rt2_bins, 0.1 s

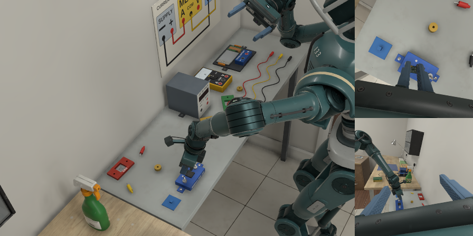R 372 44 457, 35 94 -7, 87 -29 40, 110. L 441 394 74, 32 6 -95, 22 -97 2, 15. Base. Camera -97 1224 1214, 40 -62 -67, -87 -48 -9

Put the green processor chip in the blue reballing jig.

0 128 128 128 128 128 128 0 128 122 123 128 128 110 229 128 128 128
